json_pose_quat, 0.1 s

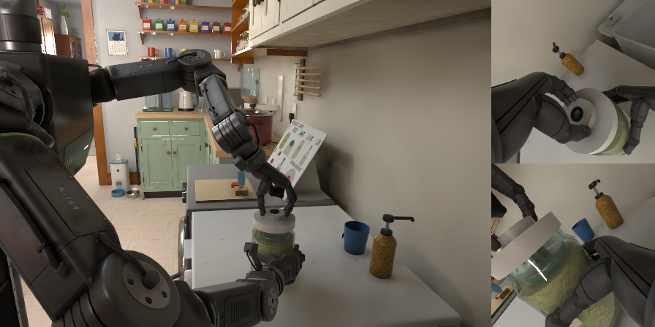R 533 -33 927, -2 98 -17, 100 2 0, 81, tips 13 -16 100, 18 93 103, 4 90 105, -10 89 102, -24 85 87. L 529 -24 1026, 0 1 -100, -100 8 0, 40, tips 14 -13 105, 20 -65 106, 5 -66 105, -8 -34 52, -17 -33 46. Base. Camera 314 -678 1324, 21 94 -26, 98 -21 2
{"right": {"position": [0.533, -0.033, 0.927], "rotation": [0.458, -0.537, -0.546, -0.451], "gripper": 0.081, "thumb": [0.013, -0.016, 0.100], "index": [0.018, 0.093, 0.103], "middle": [0.004, 0.090, 0.105], "ring": [-0.010, 0.089, 0.102], "little": [-0.024, 0.085, 0.087]}, "left": {"position": [0.529, -0.024, 1.026], "rotation": [0.001, -0.680, 0.734, 0.002], "gripper": 0.040, "thumb": [0.014, -0.013, 0.105], "index": [0.020, -0.065, 0.106], "middle": [0.005, -0.066, 0.105], "ring": [-0.008, -0.034, 0.052], "little": [-0.017, -0.033, 0.046]}, "base": [0.000, 0.000, 0.000]}

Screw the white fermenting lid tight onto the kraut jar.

{"right": {"position": [0.532, -0.032, 0.927], "rotation": [0.458, -0.537, -0.546, -0.450], "gripper": 0.080, "thumb": [0.012, -0.008, 0.102], "index": [0.017, 0.085, 0.106], "middle": [0.004, 0.083, 0.106], "ring": [-0.010, 0.084, 0.104]}, "left": {"rotation": [-0.001, -0.505, 0.863, 0.002], "gripper": 0.025, "thumb": [0.017, -0.050, 0.091], "index": [0.018, -0.044, 0.101], "middle": [0.004, -0.045, 0.098], "ring": [-0.008, -0.034, 0.050], "little": [-0.017, -0.033, 0.045]}}
